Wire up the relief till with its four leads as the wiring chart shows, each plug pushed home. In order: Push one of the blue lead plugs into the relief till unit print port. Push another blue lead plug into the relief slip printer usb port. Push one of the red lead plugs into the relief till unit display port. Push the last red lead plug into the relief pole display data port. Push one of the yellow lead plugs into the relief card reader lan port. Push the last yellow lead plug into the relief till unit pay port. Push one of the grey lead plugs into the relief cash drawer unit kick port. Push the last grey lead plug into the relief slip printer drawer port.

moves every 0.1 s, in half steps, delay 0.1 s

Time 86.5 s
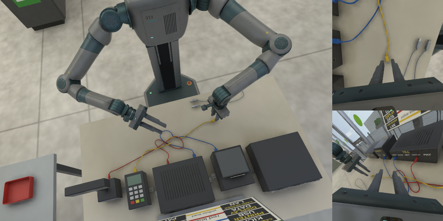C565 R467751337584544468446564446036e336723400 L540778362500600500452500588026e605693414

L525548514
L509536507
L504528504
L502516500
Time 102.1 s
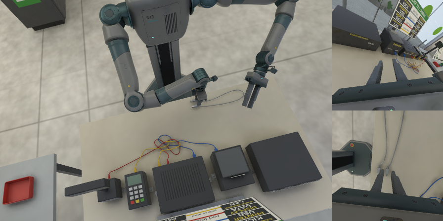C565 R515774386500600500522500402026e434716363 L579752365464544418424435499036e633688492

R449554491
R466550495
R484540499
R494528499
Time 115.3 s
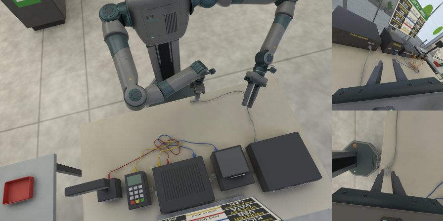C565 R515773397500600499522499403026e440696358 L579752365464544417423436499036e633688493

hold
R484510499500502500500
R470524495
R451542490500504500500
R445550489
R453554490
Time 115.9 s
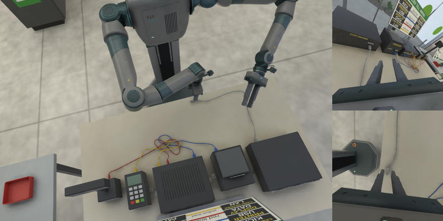C565 R511776396500600499521500402026e436698357 L579752365464544417423436499036e633688493

R468550495500502500500
R484540499
R494528501
R498516502
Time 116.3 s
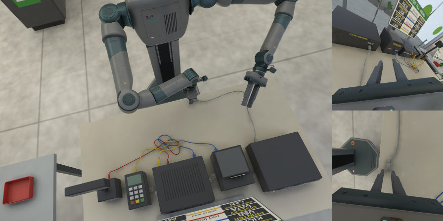C565 R505785394500600499520500402026e430703357 L579752365464544417423436499036e633688493

hold
hold
hold
R498498502500500500474
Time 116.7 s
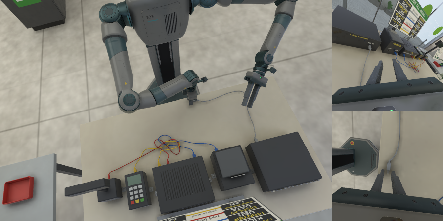C565 R505787394500600499520500402026e430705358 L579752365464544417423436499036e633688493

hold
hold
hold
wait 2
R498484502
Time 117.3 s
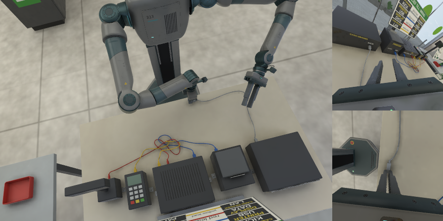C565 R505787394499600500520500402007e430705358 L579752365464544417423436499036e633688493

R498470500
R500446496498496498500e499462488
R503434488497490494500e495452486
R513432465489476487500e485446483
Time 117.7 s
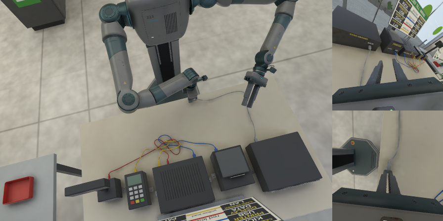C565 R505782394500600499521499402007e430702357 L579752365464544417423436499036e633688493

R523440442482460478500e468446481 L494498501500500500495
R536452417475446470500e449452481 L482498500
R543462403471436463500 L462496499
R545468400469432461500 L432498498
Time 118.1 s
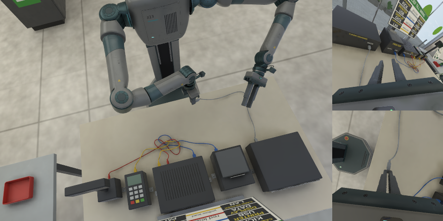C565 R510772383514598490542485411007e426693354 L577752365464544417423436499031e633689493

R545468402468432459500 L404496495e491550463
R545468404466430459500 L382498493
R547466404466430459500 L372494491
R547466404466428459500 L370496492
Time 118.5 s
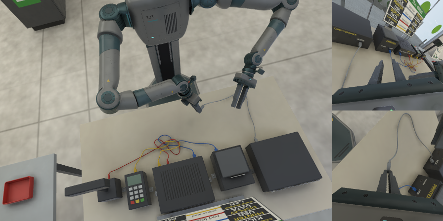C565 R518767367541590484567458439007e412689352 L562752364464544417423436499031e632696488

R547466406468428457500e436474500 L372498491
R542466411470430459500 L383502483
R537468421471436461500 L394508474
R530472436477450470500 L421514465e460570426
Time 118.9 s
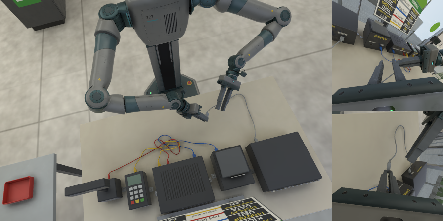C565 R526762351566575493572434479007e402684352 L541752361464544417423436499031e627711477

R523478450482464476500e525440494 L445520459e466552435
R513482467487480485500e522458496 L466522457e473536447
R506488482 L474520457e474530455
L481516464e479522464
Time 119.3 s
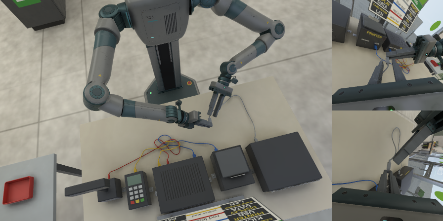C565 R530759343576565500565424500007e404674351 L532756354464544417423436499031e621721466

R498498502 L484512474e484516472
L489506485
L495502493500500500469
hold
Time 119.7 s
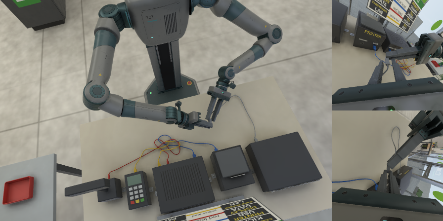C565 R530759342576565500565424501007e405673351 L530758349464544417423436499031e618724461

L498498502
hold
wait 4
R497498508
hold
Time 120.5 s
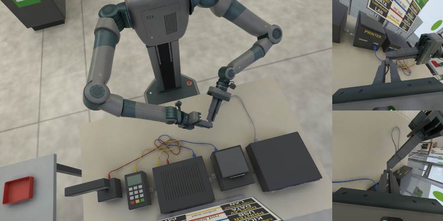C565 R530759342576565500565424501007e405673351 L530758349464544418423436499014e618724461

hold
hold
R497498508500498500519
hold
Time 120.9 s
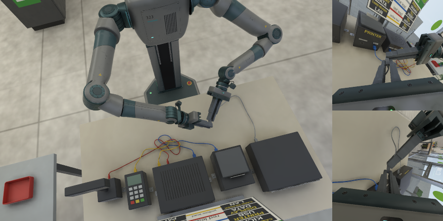C565 R530759342576565500565424501007e404673351 L530758349464544418423436499014e618724461

hold
hold
hold
R494494503
R486488503e484506501
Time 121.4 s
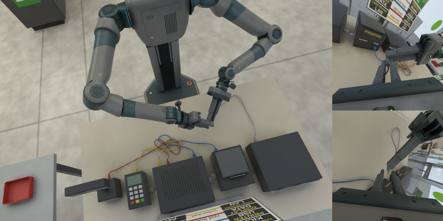C565 R530759343576565501565424501026e405673351 L530758349464544418423436499014e618724461

R470478499498502502500e464506503 L508502499501498494500e499498492
R450470496497502508500e451492504 L525506490502494482500e499490484
R423470489494504524500e457454506 L554514477503488462500e499478470
R399478487492504541500e477416506 L585526465507482440500
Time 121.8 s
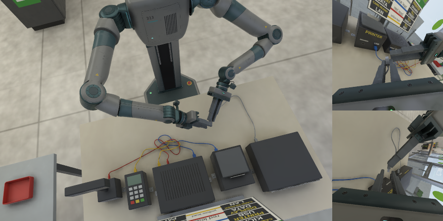C565 R526756342575566500566425502026e400673351 L531759349466545417421438498014e618724460

R377488483486506561500e503386508 L610534458509478426500
R359492477483508577500e527372512 L623534453511476421500
R348492476482508585500e547372516 L613536452508478428500
R344490474482510587500e553402515 L595538450507480442500
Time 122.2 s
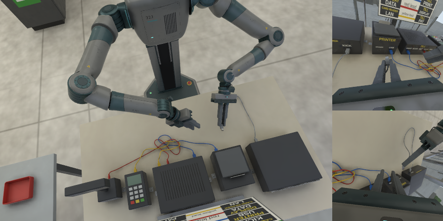C565 R507753339553585493585447504026e397656352 L548764342494556417405471487014e617721452

R363488478483508575500e543434512 L566536456506486460500
R397488485487506557500e539464508 L537530465
R437490490493504535500e528478504 L514520477501496490500
R468494497
